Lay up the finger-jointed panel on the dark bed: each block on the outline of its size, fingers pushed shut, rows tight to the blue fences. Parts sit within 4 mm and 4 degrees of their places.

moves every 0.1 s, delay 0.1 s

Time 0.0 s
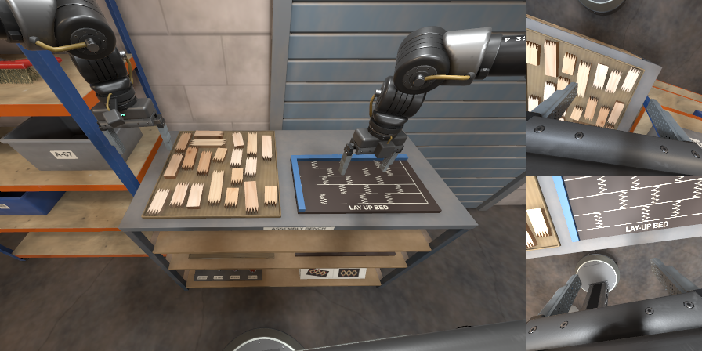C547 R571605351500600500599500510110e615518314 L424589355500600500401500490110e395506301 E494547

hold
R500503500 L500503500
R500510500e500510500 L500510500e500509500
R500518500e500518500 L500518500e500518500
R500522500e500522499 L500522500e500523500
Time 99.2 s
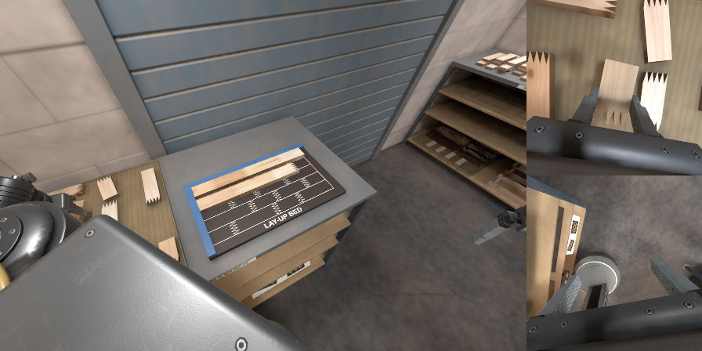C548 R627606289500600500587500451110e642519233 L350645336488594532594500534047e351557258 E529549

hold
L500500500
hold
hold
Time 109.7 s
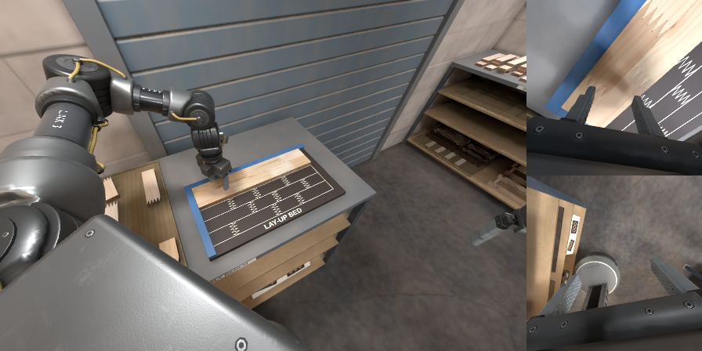C548 R627608289500600500587500451110e643519233 L458646369501600500585499447058e406549353 E529549

L441499502500480501500
L442499502500480500500
L442500502500481500500
L442500502500481500500
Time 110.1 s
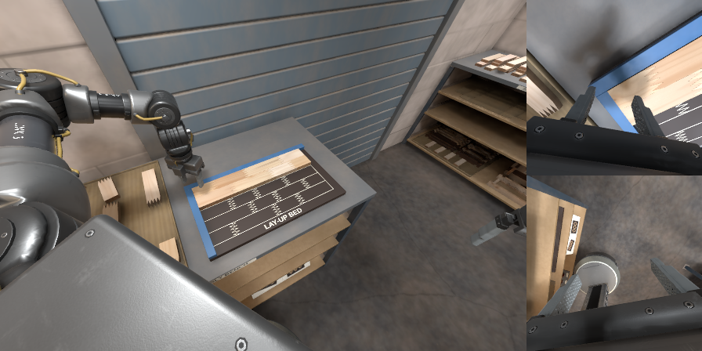C548 R627608289500600500587500451110e643519233 L434646370501600500596500473058e387551341 E529549

L442500502500481500500
L442499502500481501500
L441499502500481501500
L442500502500481500500
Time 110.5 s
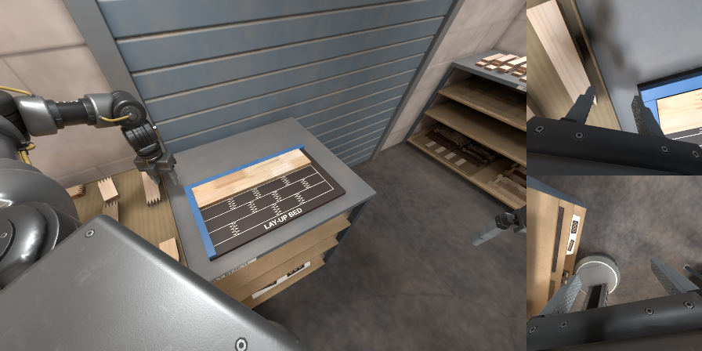C548 R627607289500600500587500451110e643519233 L410646371501600500600499500058e374553328 E529549

L442500501500480500500
L441500502500480501500
L442500502500481501500e490505484
L442500502500481501500e493505488
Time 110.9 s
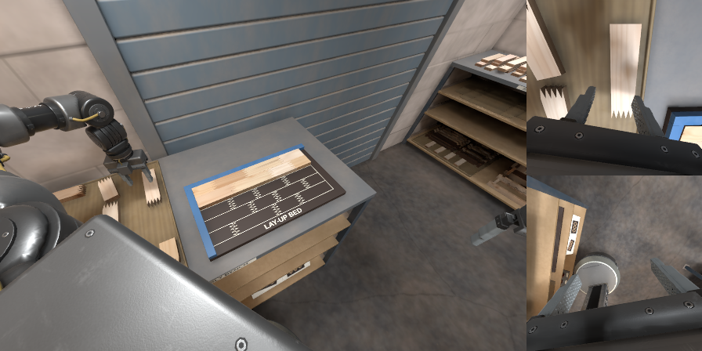C548 R627607289500600500587500451110e643519233 L387646372501600500596499527058e367554319 E529549

L443499502500481500500e496504492
L447499502500482500500e500501498
L452500502500484501500
L463500502500487501500
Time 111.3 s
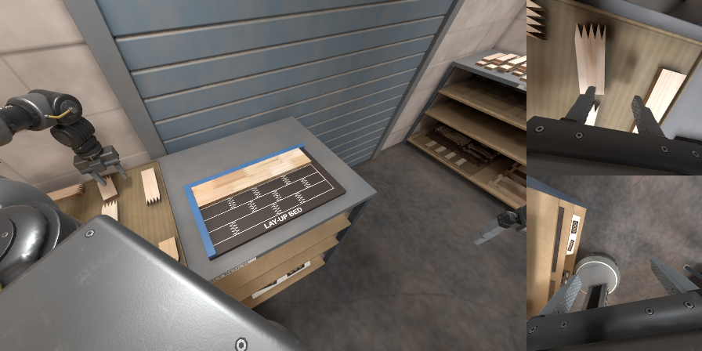C548 R627606289500600500587500451110e643519233 L363645372501600500586499552058e365554316 E529549

L474500502500491501500
L486500500
hold
L500499500
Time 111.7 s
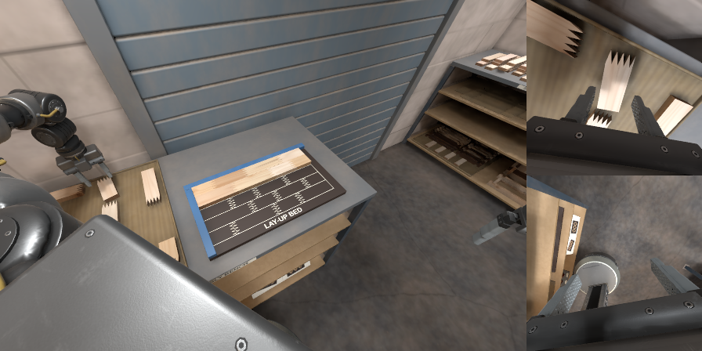C548 R627606289500600500587500451110e643519233 L352645373500600500578500563058e366554318 E529549

hold
hold
L501510500
L501520500
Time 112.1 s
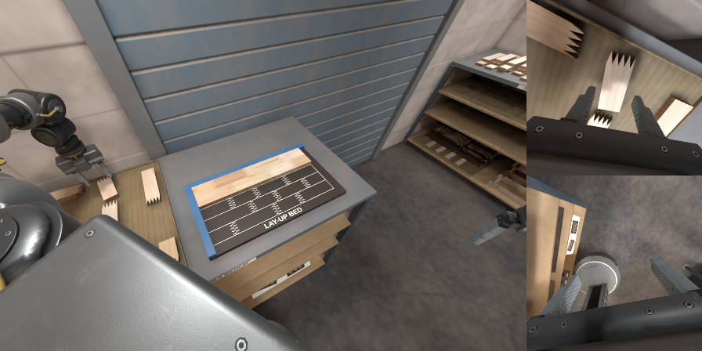C548 R627606289500600500587500451110e643519233 L352645373500600500578500563058e366554318 E529549

L500527500500499500500
L500528501
L500524500
L500517500
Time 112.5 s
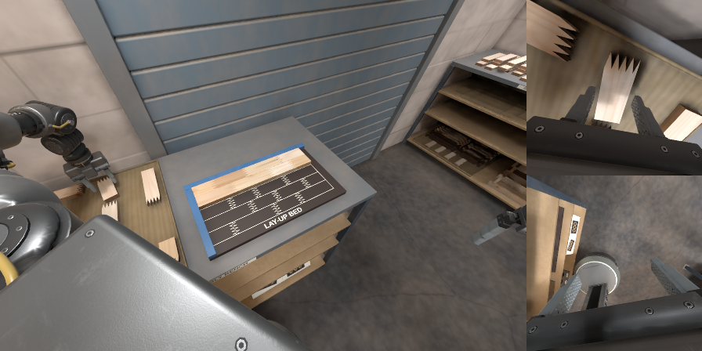C548 R627606289500600500587500451110e643519233 L352654373500600499577500563058e368556321 E529549

L500509499
hold
hold
L500499500501500500475
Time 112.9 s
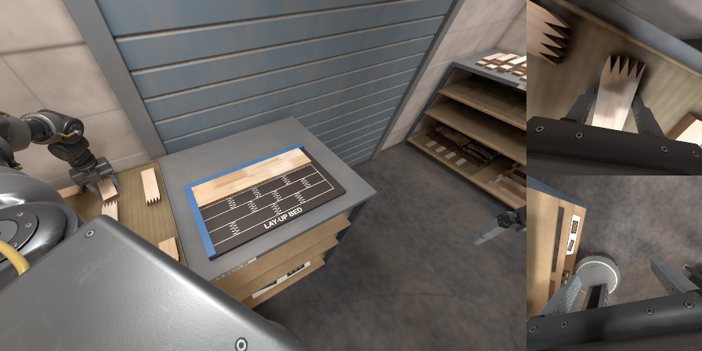C548 R627606289500600500587500451110e643519233 L352659373500600500577500563058e369557323 E529549

hold
hold
hold
L500498500
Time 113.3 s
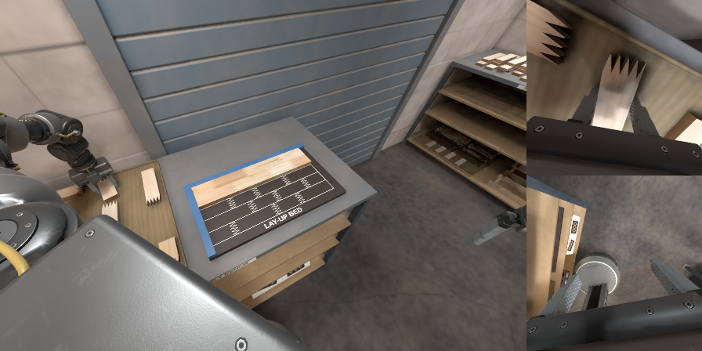C548 R627606289500600500587500451110e643519233 L352659373500600500577500563047e369557322 E529549

L500489500
L500479500
L500470500
L501469499
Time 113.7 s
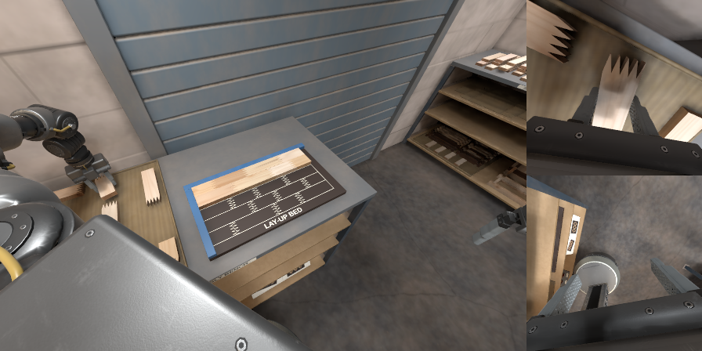C548 R627606289500600500587500451110e643519233 L352653373500600501577499563047e368556320 E529549

L501479499
L500492499
hold
hold
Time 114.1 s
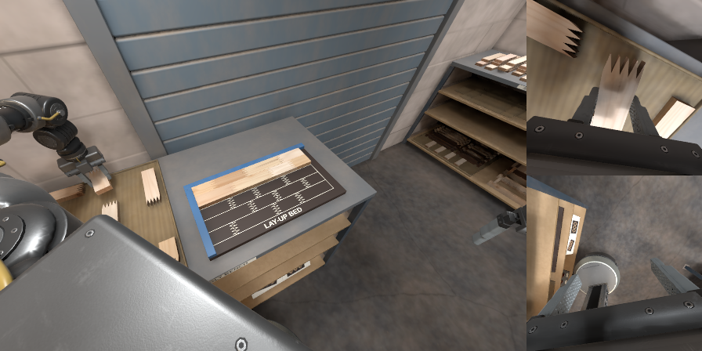C548 R627606289500600500587500451110e643519233 L352646373500600500577500563047e366555318 E529549

hold
L508499499500504500500
L517499497500508500500
L527500495500512500500
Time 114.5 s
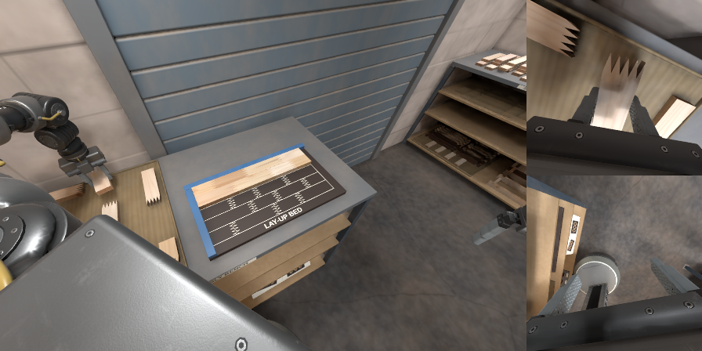C548 R627606289500600500587500451110e643519233 L354646373500600500580500560047e366555317 E529549

L534500492500515500500
L540500491500518500500
L543499490500519500500
L545499490499519499500
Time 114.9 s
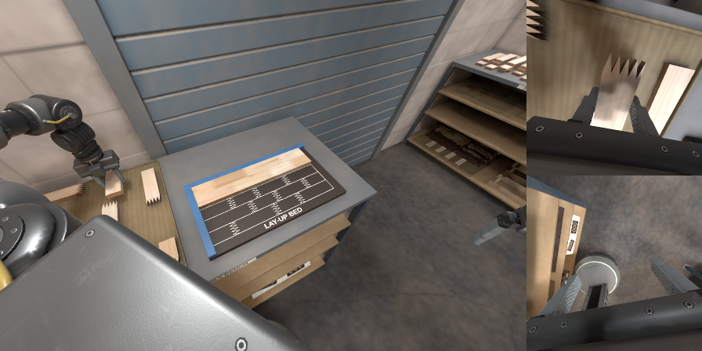C548 R627606289500600500587500451110e643519233 L366647370500600501590500545047e363554314 E529549

L546500490499520499500
L546500490500520500500
L545500490500520500500
L545499490500520499500
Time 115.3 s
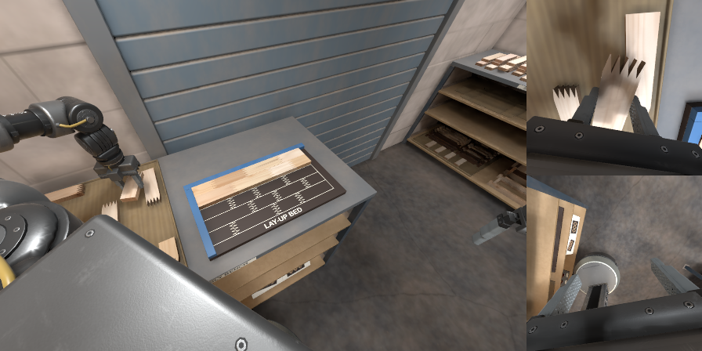C548 R627606289500600500587500451110e643519233 L386647365499600500599501515047e364554314 E529549

L545499490500520499500
L546500490500520500500
L546500490499520500500
L545500490499520500500e515498523
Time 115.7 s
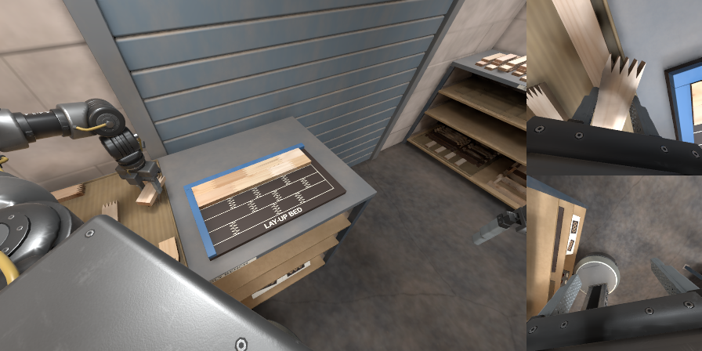C548 R627606289500600500587500451110e643519233 L403646362500600501599500490047e367554319 E529549

Re500500500 L545500490500520500500e518496524
L545500490500520499500
L546499491500520499500
L546499490499520500500
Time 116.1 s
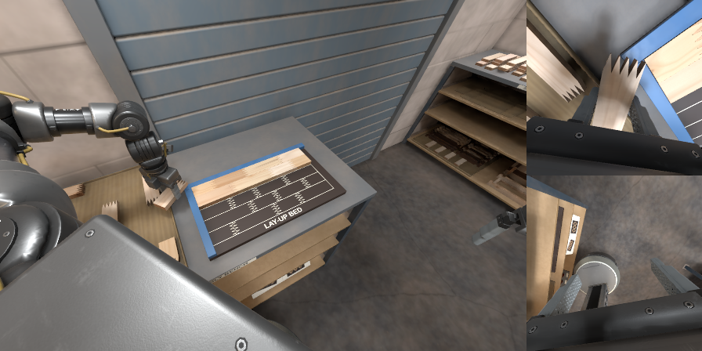C548 R627606289500600500587500451110e643519233 L423646357500600500591500459047e374553329 E529549

L546500490500520500500
L546500490500520500500
L545499490500520499500
L545499490500520500500e539496529
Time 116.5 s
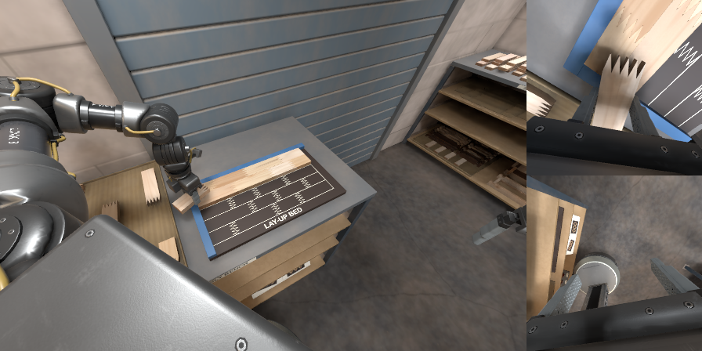C548 R627606289500600500587500451110e643519233 L439647353500600500578500438047e386553340 E529549

L544500490500519500500
L542500491500518500500
L537500491499517500500
L529499494500513500500
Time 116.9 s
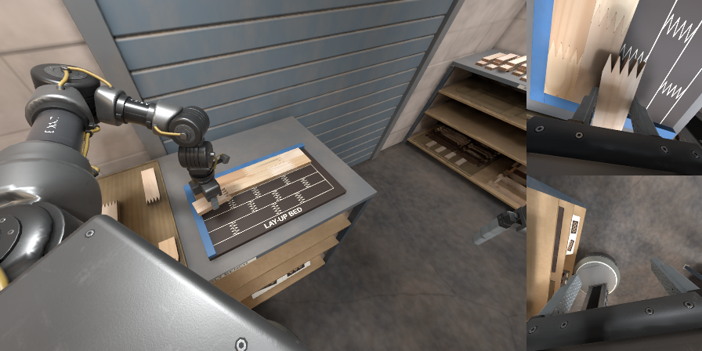C548 R627606289500600500587500451110e643519233 L459646349500600500556500417047e403552351 E529549

L520499496500509499500
L510500497
hold
L500500500500500500500
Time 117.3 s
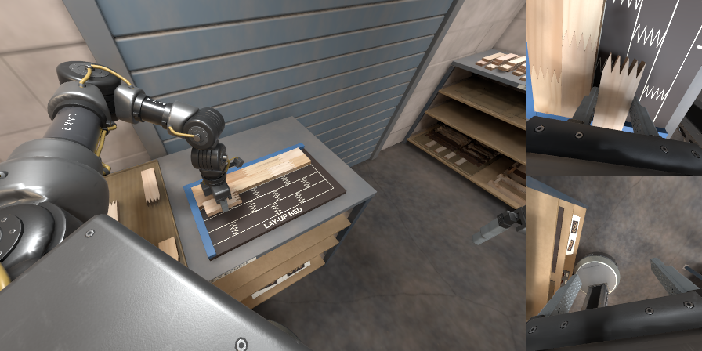C548 R627606289500600500587500451110e643519233 L466646347500600500546500411047e411552355 E529549

hold
hold
L498505499
L496511498
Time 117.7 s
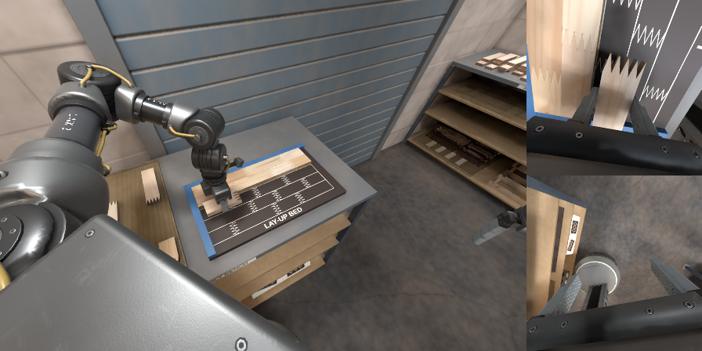C548 R627606289500600500587500451110e643519233 L466646348500600500546500411047e412552355 E529549

L495517497
L495518497
L495515497
L495510497
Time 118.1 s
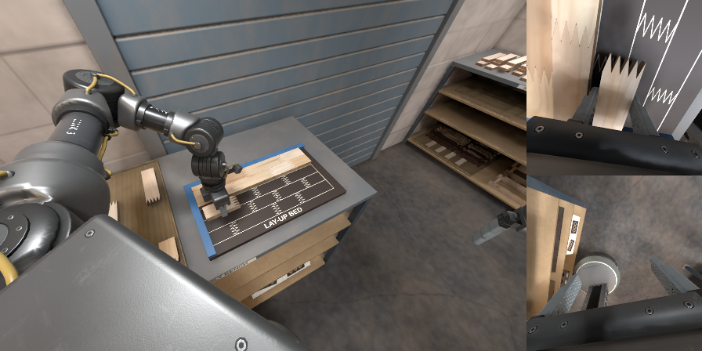C548 R627606289500600500587500451110e643519233 L465653346500600500546500411047e411556354 E529549

L494505497500500501500
L493502496
L495500497
hold
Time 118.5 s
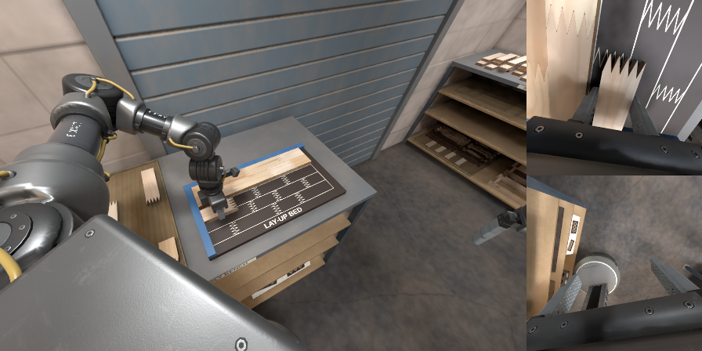C548 R627606289500600500587500451110e643519233 L462655346500600500547500412047e409558354 E529549

hold
hold
L498501499
L499501500500501500510
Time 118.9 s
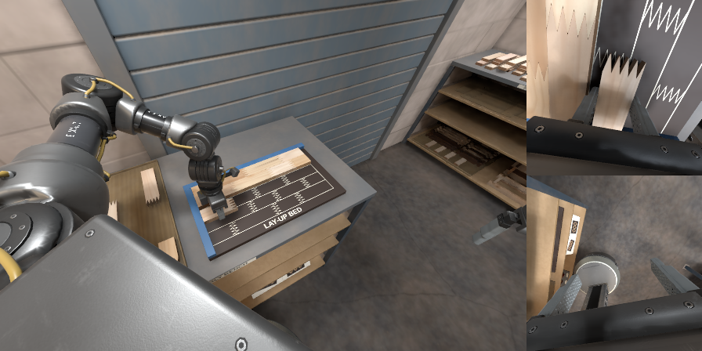C548 R627606289500600500587500451110e642519233 L462655345500600500547500412047e409558354 E529549

L500501500500501500507
L500501500500500500500
L500500500
L500498500
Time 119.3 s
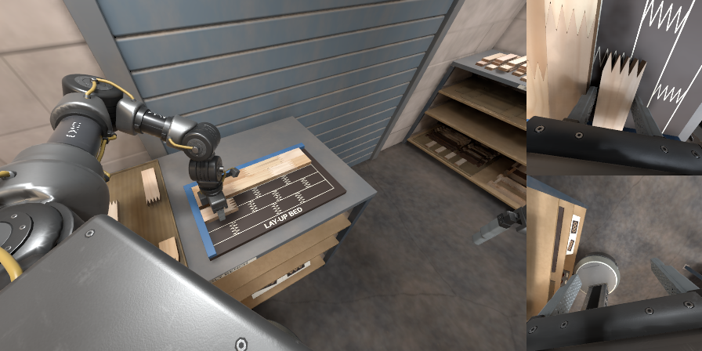C548 R627606289500600500587500451110e643519233 L462655346500600500546500411054e409558354 E529549

L500489500
L499481500
L491476499500496500500
L480477499500490500504e476483490
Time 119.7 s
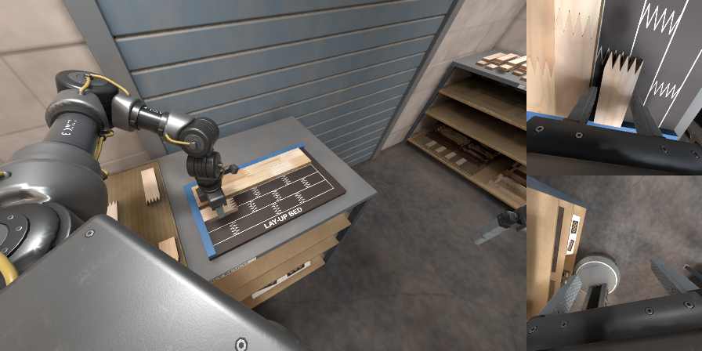C548 R627606289500600500587500451110e643519233 L462650346500600500547500412054e408556353 E529549

L468485498500485500500
L461494498500482500500
L457499498499480500500
L458500499500480500500
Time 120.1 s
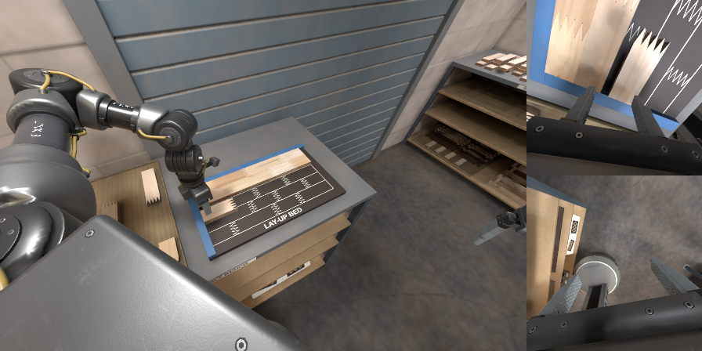C548 R627607289500600500587500451110e643519233 L449646345500600500565500424058e396552347 E529549

L458499499500480500500
L458499498500480500500
L457499498500479500500
L457500498500479501500
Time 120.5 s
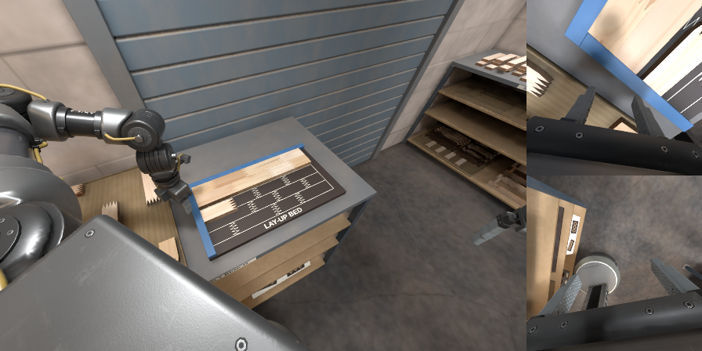C548 R627607289500600500587500451110e643519233 L432645345501600500584499445058e379553334 E529549

L457500498500480501500
L457499498500480500500
L458499498500480500500
L458499498500479500500
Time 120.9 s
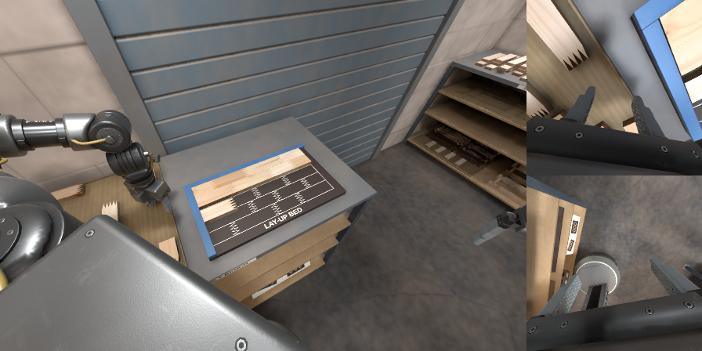C548 R627607289500600500587500451110e643519233 L414645344500600500596500472058e366554319 E529549

L458500498500479501500e482505464
L457500499500480501500e484502468
L458499499500480500500e487496471
L457499498500480500500e489490474
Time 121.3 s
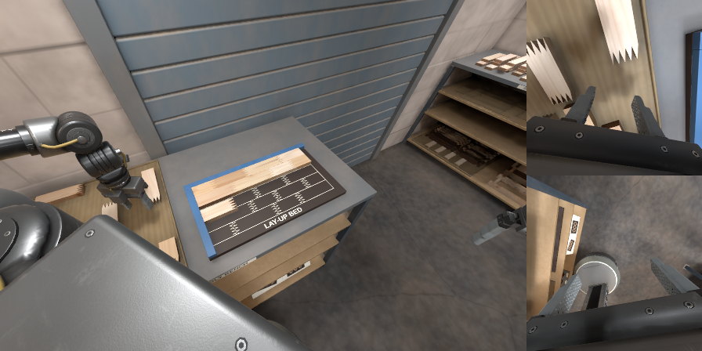C548 R627606289500600500587500451110e643519233 L397645344500600500600500500058e359555304 E529549

L457499498500480501500e491490477
L458499498500480501500e492492480
L461499499500481500500
L465499499501483500500
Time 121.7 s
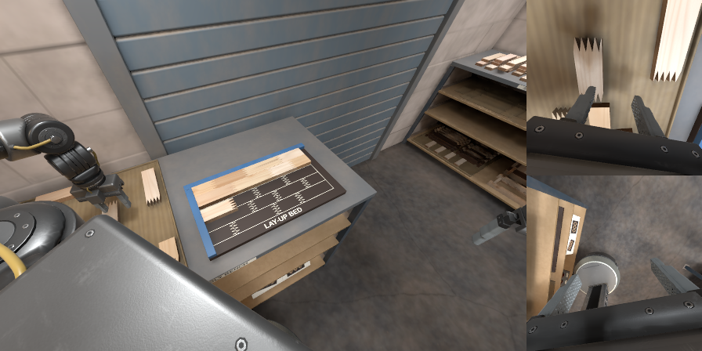C548 R627607289500600500587500451110e643519233 L380644343500600500596500528058e355552295 E529549

L473500499501487501500
L481500499500491501500
L490500499500495500500
hold
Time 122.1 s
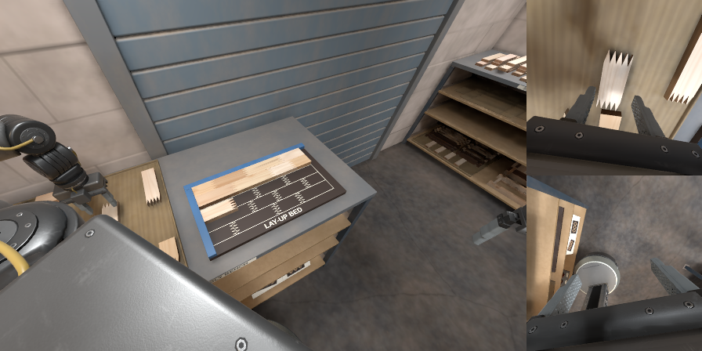C548 R627606289500600500587500451110e643519233 L370644343500600500590500543058e354551290 E529549

hold
hold
L500510501
L500520501
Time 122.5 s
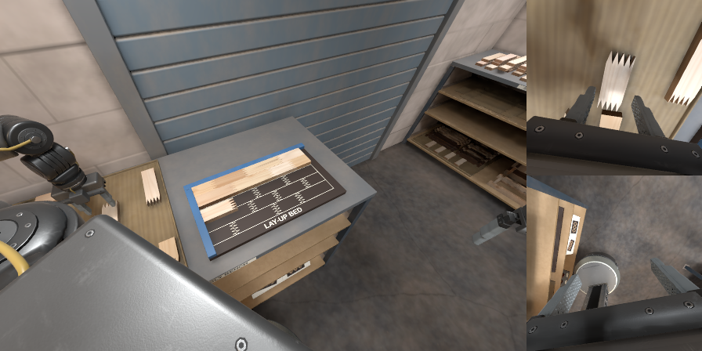C548 R627606289500600500587500451110e643519233 L369644342500600500589500545058e353551289 E529549

L500528501
L500528500500501501500e503507512
L500524500
L500517500500500500500
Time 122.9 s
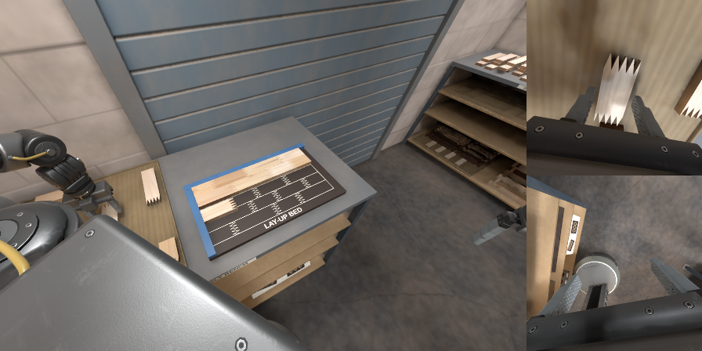C548 R627606289500600500587500451110e643519233 L369655343499600500590501544058e355552293 E529549

L500509499
hold
hold
L500500500500500500475
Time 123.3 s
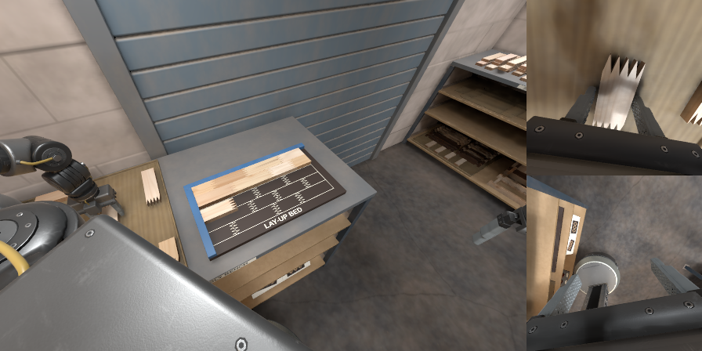C548 R627606289500600500587500451110e643519233 L369659343500600500589500545058e355553296 E529549

hold
hold
hold
hold
hold
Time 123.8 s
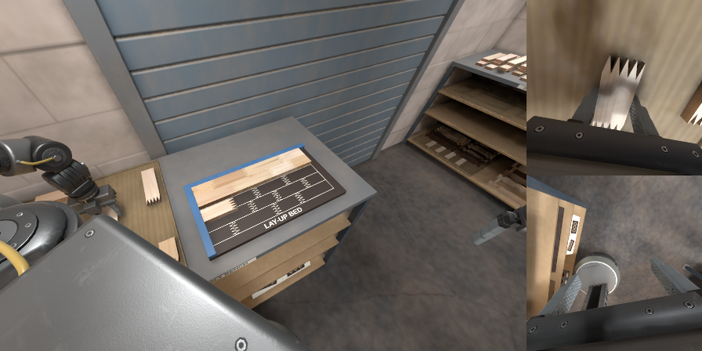C548 R627606289500600500587500451110e643519233 L369659343500600500590500545047e355553296 E529549

L501498500
L501489500
L500478500
L500470499
L500469499
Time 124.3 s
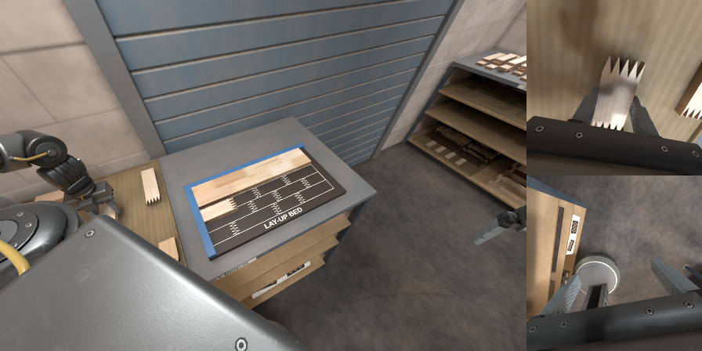C548 R627606289500600500587500451110e643519233 L369653343500600500589500545047e355552294 E529549

L500479500
hold
hold
hold
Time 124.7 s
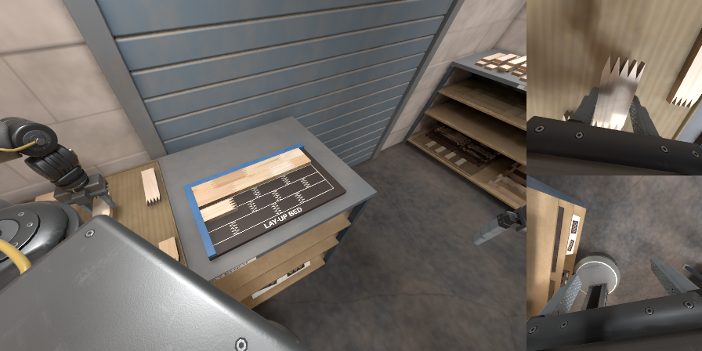C548 R627606289500600500587500451110e643519233 L369646343500600500590500545047e354550291 E529549

hold
L509499500500503500500
L519499501500507500500e500504506
L530500504500511500500
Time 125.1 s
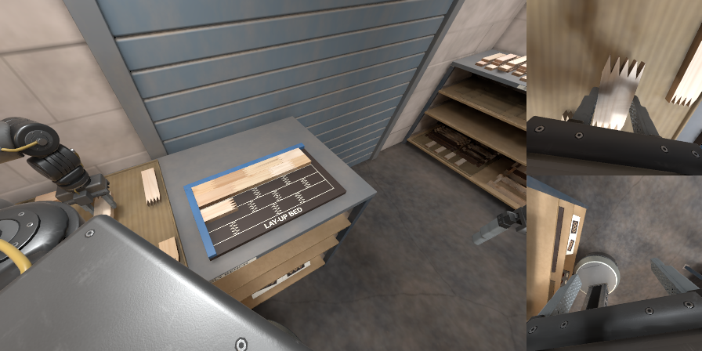C548 R627606289500600500587500451110e643519233 L371646343500600500591500542047e354550291 E529549

L539500506500514500500
L547500507500517500500
L551500508500519499500
L553500508500519499500
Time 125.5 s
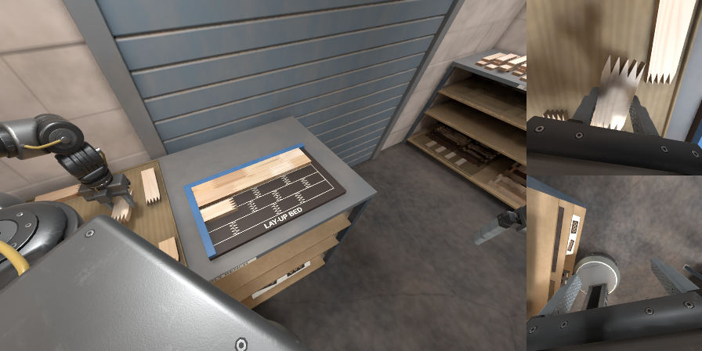C548 R627606289500600500587500451110e643519233 L385646345499600500597501526047e356552298 E529549

L554500508500519499500
L553500508500519500500
L553500508500519500500
L553499508500520500500
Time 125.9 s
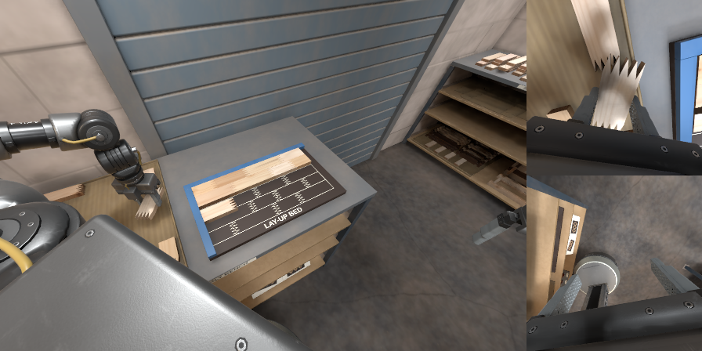C548 R627606289500600500587500451110e643519233 L409646348500600500600500496047e363553314 E529549

L553499508500520500500
L553500508500519499500e536502543
L553500508500519499500e539500541
L553499508500519500500e543501540
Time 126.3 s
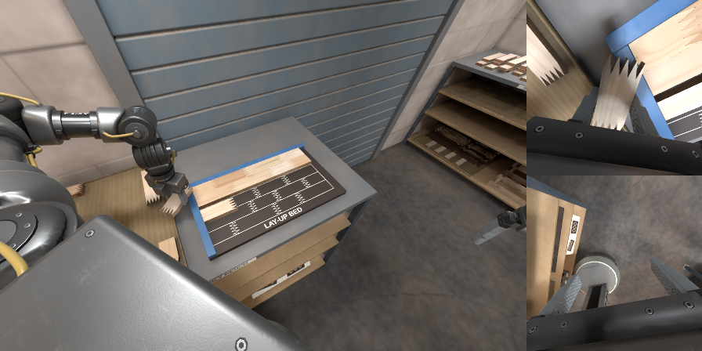C548 R627606289500600500587500451110e643519233 L428646351500600500596500472047e376556331 E529549

L553500507500519500500e545503537
L553500507500519500500e549499535
L553499508500519499500e551494532
L553499508500519500500e554488530
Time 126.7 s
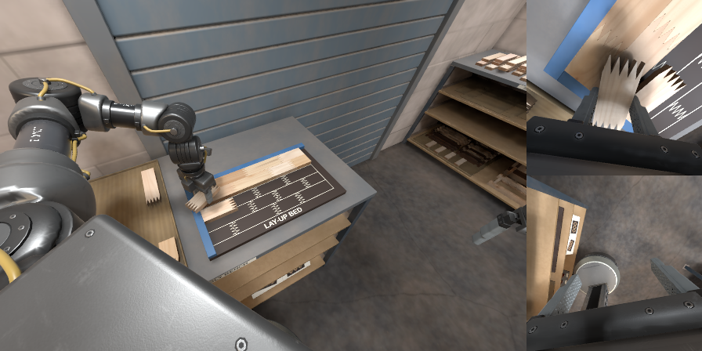C548 R627606289500600500587500451110e643519233 L452647354500600500583500444047e394556346 E529549

L552500508500519500500e554492525
L553499508500519500500e554495521
L552500508500519499500
L548500507500518499500
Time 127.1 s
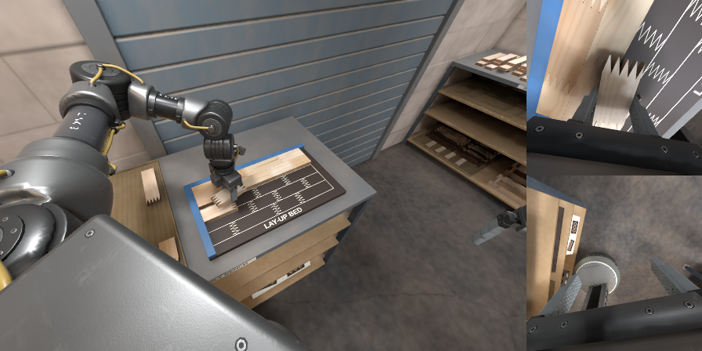C548 R627607289500600500587500451110e643519233 L474647358499600500565500424047e416553357 E529549

L542499506500516499500
L532499505501512500500
L522499503501508500500
L512500501500504500500
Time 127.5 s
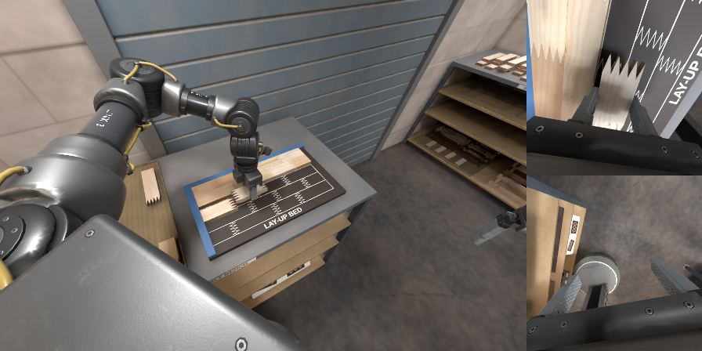C548 R627607289500600500587500451110e643519233 L489647360500600500548500412047e433553360 E529549

hold
hold
hold
hold
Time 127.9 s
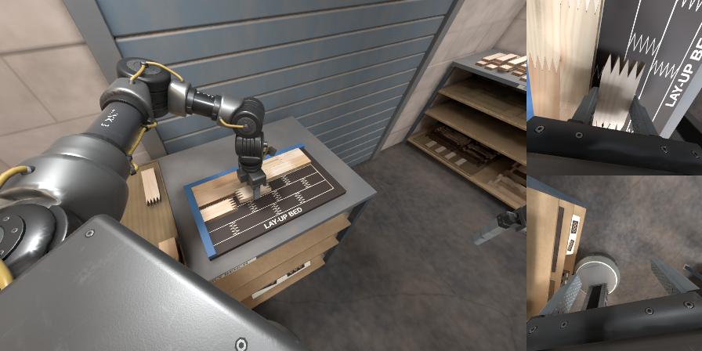C548 R627607289500600500587500451110e643519233 L492647360500600500546500411047e437553361 E529549

L498507500
L497514500
L496519500
L496518499
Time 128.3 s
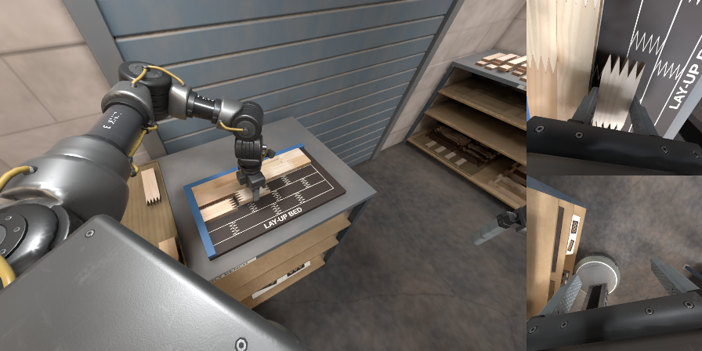C548 R627607289500600500587500451110e643519233 L491649360500600500546500411047e436555361 E529549

L493514496
L490508494
L488503493
L488501493500500501500
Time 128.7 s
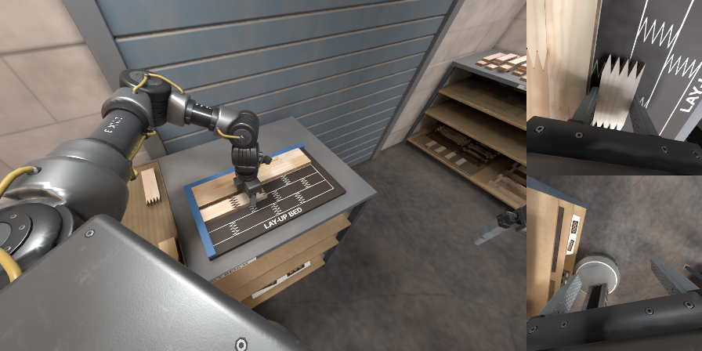C548 R627607289500600500587500451110e643519233 L488655359500600500546500411047e434559360 E529549

L488501494
L488501493498500502500
L488501493
L490501494499500502500
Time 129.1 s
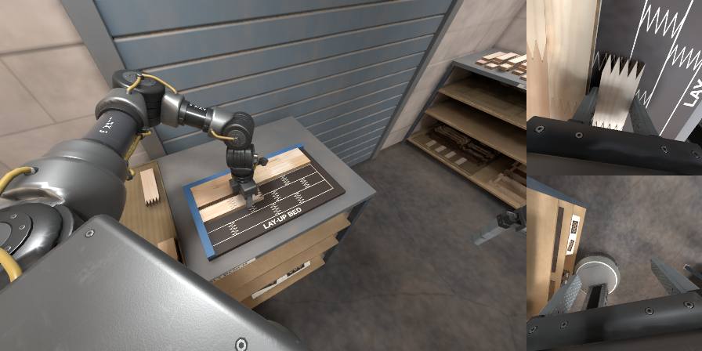C548 R627607289500600500587500451110e642519233 L484655357500600500546500411047e430559359 E529549

R497498499 L491501495
hold
hold
L496501498499500501500
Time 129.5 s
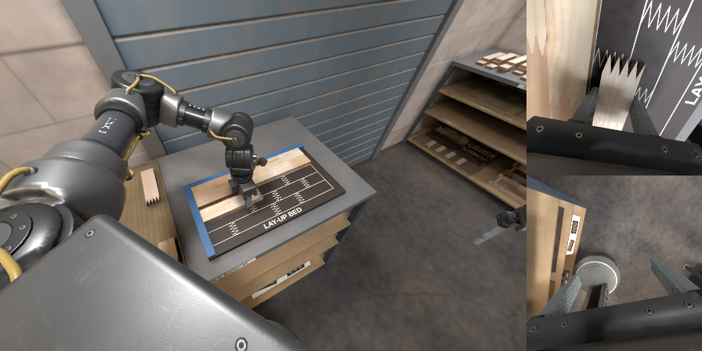C548 R627607289500600500587500451110e642519233 L484655357500600500546500411047e430559359 E529549

R498498498 L498501499500500500510
L499501499500500500507
hold
hold
